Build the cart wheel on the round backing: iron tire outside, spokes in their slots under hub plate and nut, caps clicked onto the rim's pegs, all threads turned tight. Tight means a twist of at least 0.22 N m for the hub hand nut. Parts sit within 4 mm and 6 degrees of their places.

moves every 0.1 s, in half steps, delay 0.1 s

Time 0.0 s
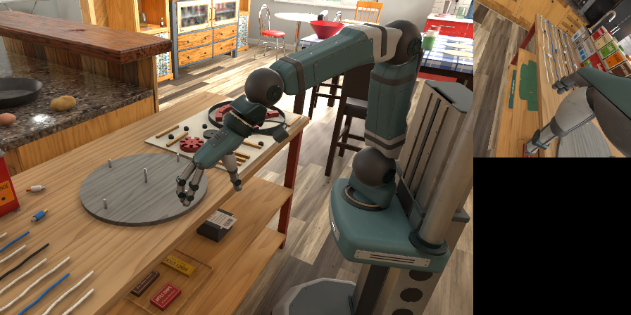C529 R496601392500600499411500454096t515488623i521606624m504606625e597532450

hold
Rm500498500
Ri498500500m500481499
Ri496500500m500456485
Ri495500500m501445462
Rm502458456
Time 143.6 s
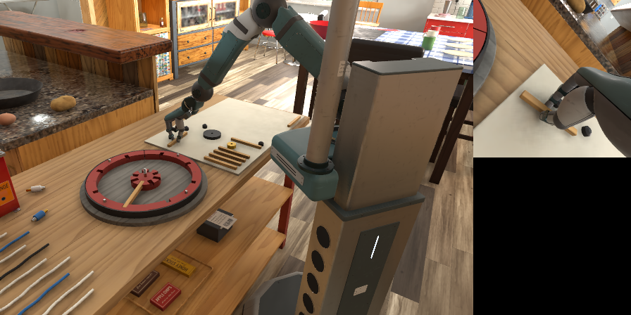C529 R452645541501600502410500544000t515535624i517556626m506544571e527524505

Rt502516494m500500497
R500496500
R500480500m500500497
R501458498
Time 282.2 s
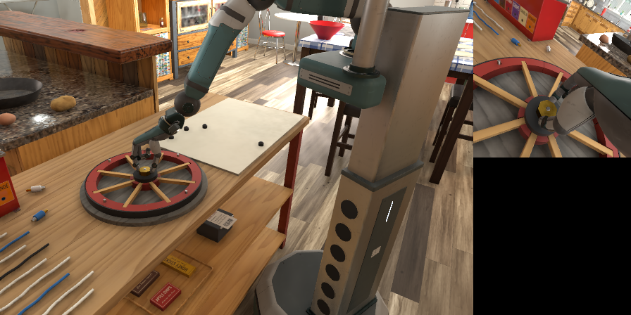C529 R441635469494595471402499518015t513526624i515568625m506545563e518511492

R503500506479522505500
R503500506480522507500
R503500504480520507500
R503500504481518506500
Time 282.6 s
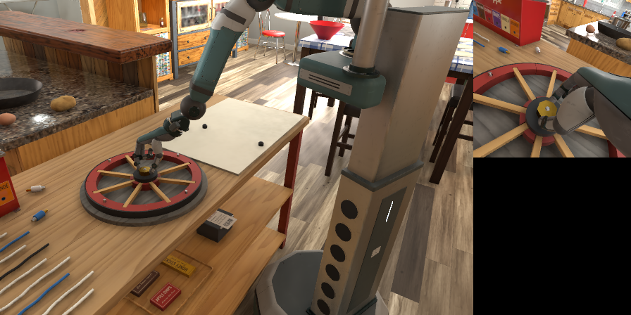C529 R441635469485590458406499533015t513526624i515568625m506545563e518512492

R503500504488512505500
R501500503495506502500
R501500503
Rt507522494
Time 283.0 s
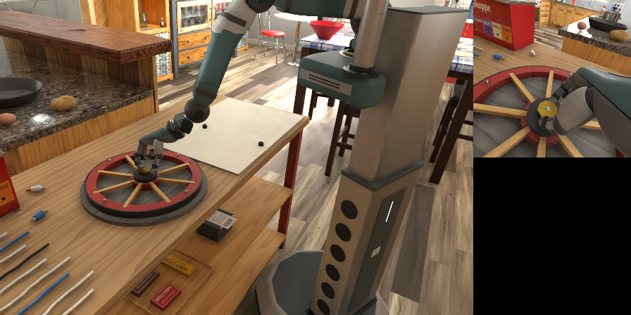C529 R441635469480586453408500539015t513526624i515569625m506545563e518513493

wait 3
Rt508522493
R500500504
hold
hold
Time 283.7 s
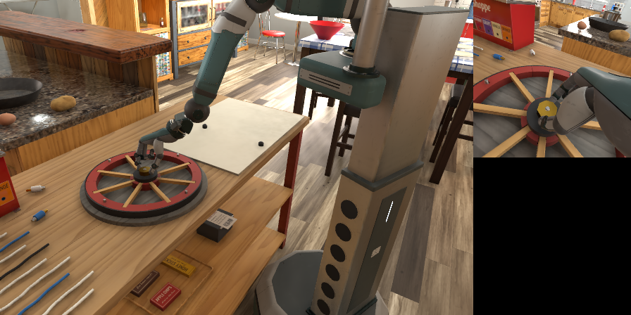C529 R441635469480586453408500539015t514526624i515569625m506545563e518513493

R502500505490510506500
R503502506481516510500
R504502505475518512500
R504502505475518512500
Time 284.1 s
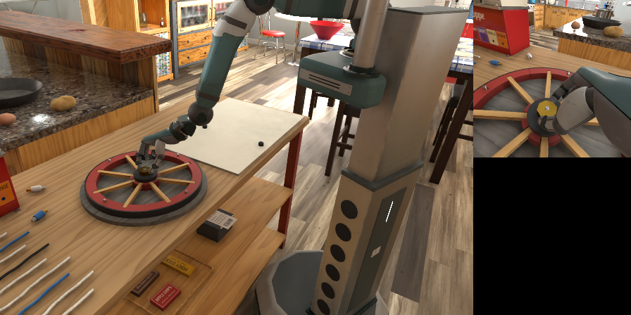C529 R441635469473581448411499546015t514526624i515569625m506545563e517514493

R503502506476516514500
R503504506476516514500
R503504506476514514500
R503504506479512514500
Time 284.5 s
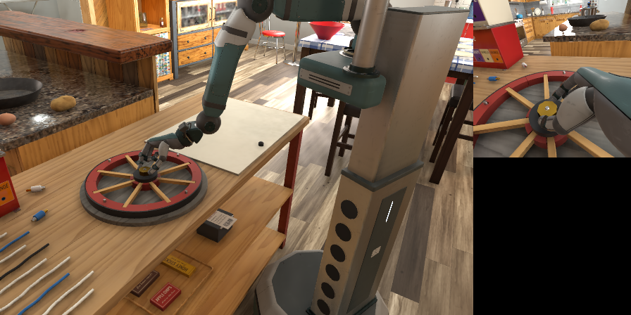C529 R441636469459567439417500555015t514527624i515569625m506545563e517519493

R502502505485508510500
R502500505493504505500
hold
R499500506498502499500
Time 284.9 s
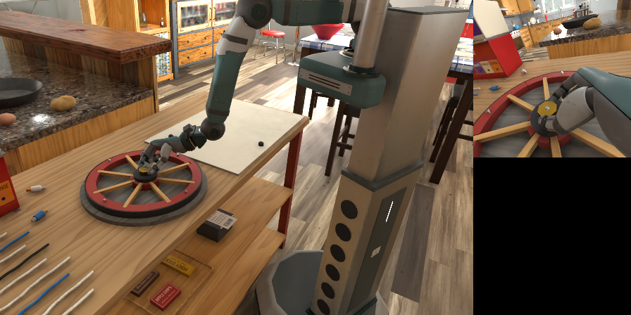C529 R441636469452559435419499559015t514527624i515570625m506545563e517523493

hold
hold
Rt508521494
hold
R498500508
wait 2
Rt506517496i502484496
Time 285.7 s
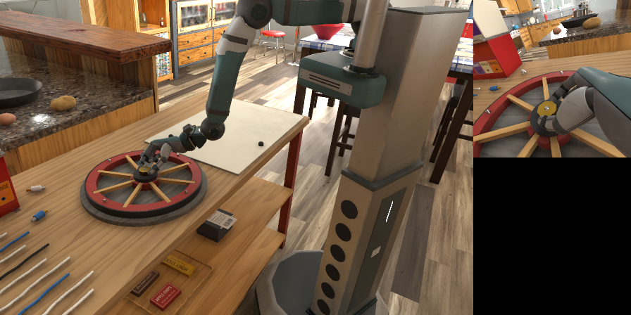C529 R441636469452559435419500559016t515526624i515569625m506545563e517523493

Rt502506499i501494499
Rt500499500i500501500
Rt500497500i500503500
Rt500496500i500505500
Rt501493500i500507500m500499505
Rt501493500i500504500m500500506
Rt501496500m500500506
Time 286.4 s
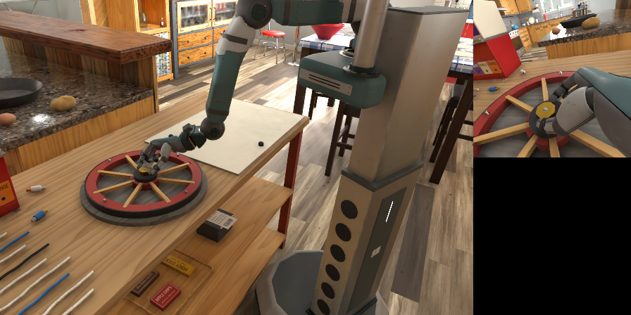C529 R441636470452559435420500560024t514521624i515575625m506544564e516523493

R500498500503498499500t500499500m500500506
R498496499519490490500m500499505
R495494497535480478500
R493492496544474474500m500500502
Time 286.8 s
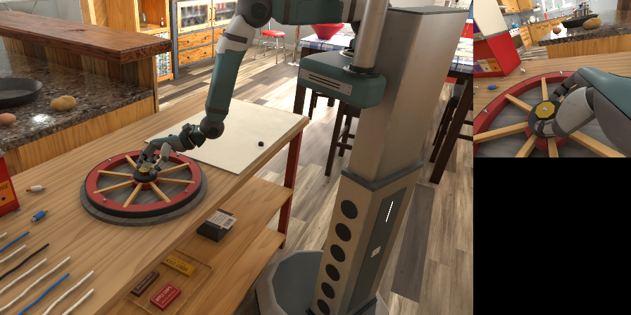C529 R441636470455564437418499557028t515517624i515576625m506544572e517521493

R494492494546468475500
R494492494544464478500
R494494494542462482500
R496496495541460488500
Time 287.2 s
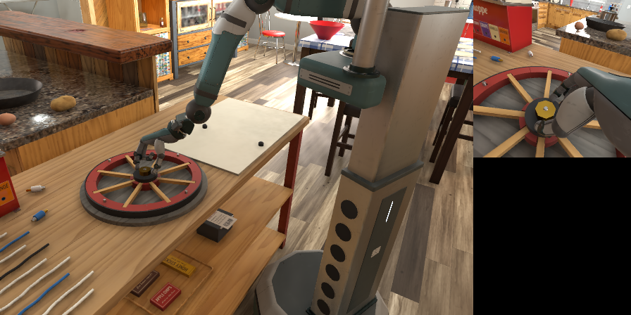C529 R441635470481587455407499538028t515517624i515576625m506543574e518513493

R497496494539456491500
R498496492538454493500
R498496492538454498500
R498498495536454501500
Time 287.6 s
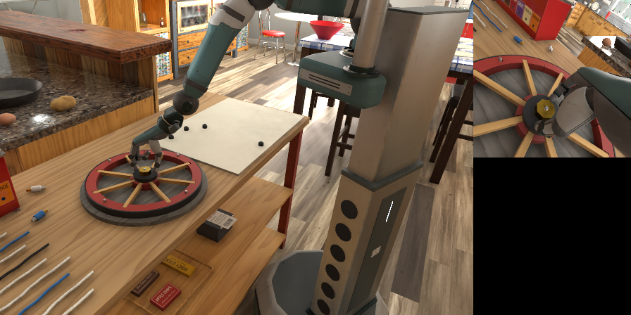C529 R440635469498598479400500507028t515517624i515576625m506543574e518511492

R500498496534452505500
R504500493533452506500
R502500492531456510500t500505500i500495500
R500500496519472506500
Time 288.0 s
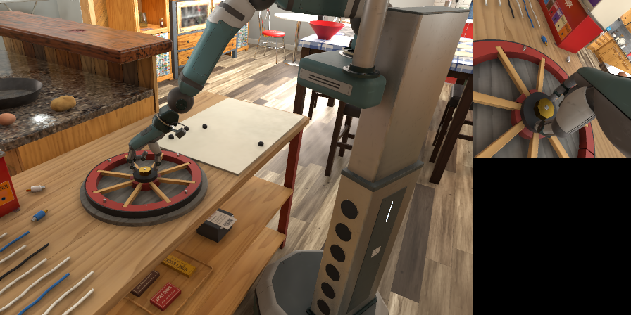C529 R441635469498600504404500473028t515517624i515576625m506543574e518511490

R501500498t500505500i500495500
Rt500504500i500495500
R502500501500500500500t500504500i500495500
Rt500504500i500499500
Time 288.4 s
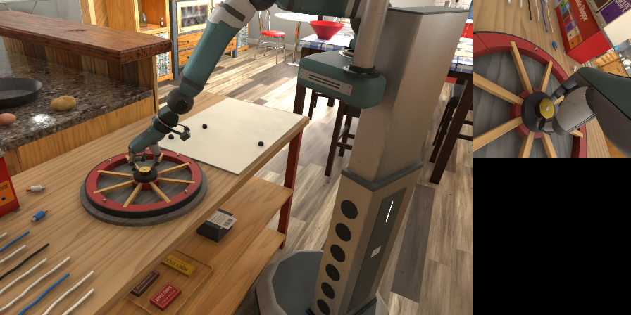C529 R440635469495599512408500461020t515522624i515571625m506543574e519511489

Rt500504500
Rt500500499i500498500
Rt500507498i501489498m500500499
Rt501515496i503481495m500500497
R500500500t502521494i504476492
Rt502521494m500500497
Rm500500497
Ri502478493m500500497
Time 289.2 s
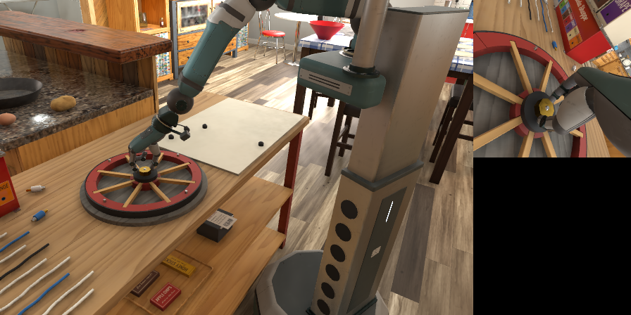C529 R440635469495599512408500461015t516526624i516568625m506544571e519511489

Rm500500497
R503498499500502500500
R502498501492510498500m500500497
R501498503487520495500
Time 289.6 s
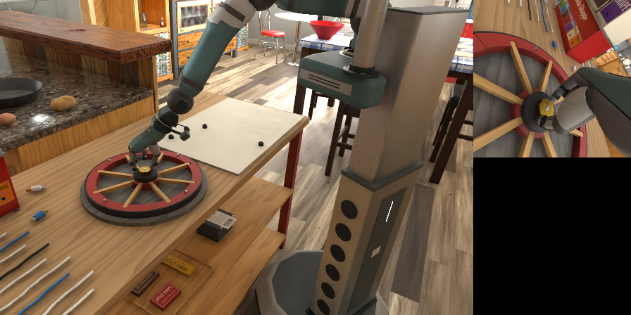C529 R440635469495599511408500462015t515526624i515569625m507544567e519511489

R500498504482524495500m500500497
R500498504482526495500
R500498504482526495500
R499500506486522497500t507520494m500501498
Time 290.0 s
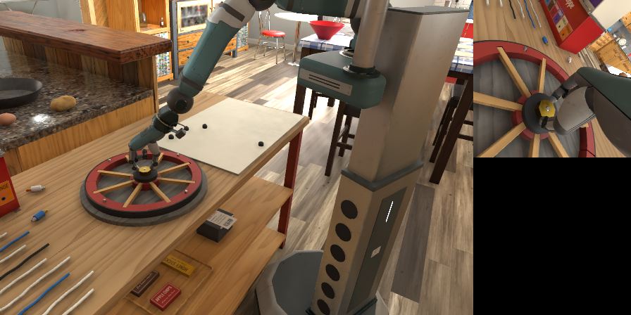C529 R440635469500600500402500478015t511527624i516568625m507544564e518511490

R499498506489516499500
R500498504
Rt510521494
hold
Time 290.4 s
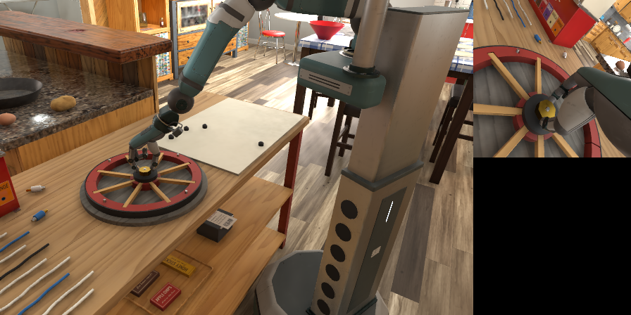C529 R440635469501600494401500487015t510526624i516568625m507545562e518511491

hold
hold
Rt512521494
R503498504498502499500
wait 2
R502498505493510501500
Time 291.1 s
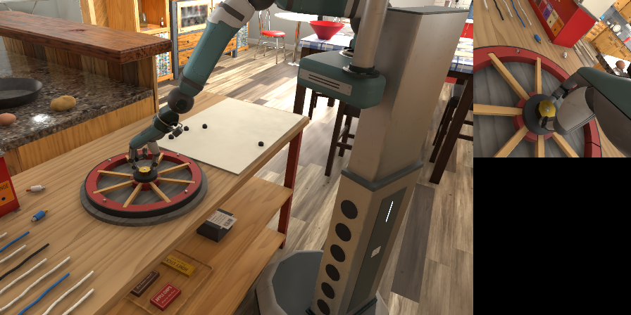C529 R440635469501600493401500487015t512526624i516568625m507545562e518511491

R502498505487518500500
R502498505489516499500t512522493
R502498505494510499500
hold
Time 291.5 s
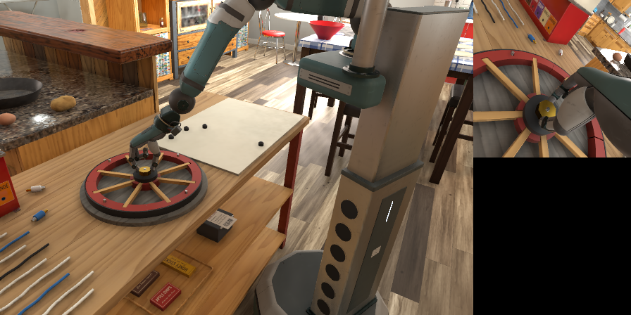C529 R440635469500599487400500496015t512526624i516568625m507545562e518511491

hold
R502498505493508501500
R501500507490514501500
R501498507491512500500
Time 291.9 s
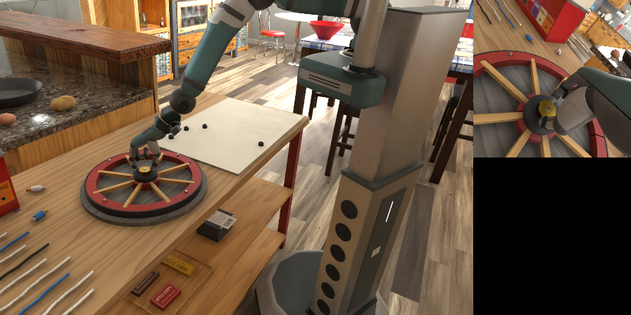C529 R441635469499599484400499500015t513526624i516569626m507545562e518511491

R500498504496508500500t513522493i502478493
hold
hold
R502500505494508499500
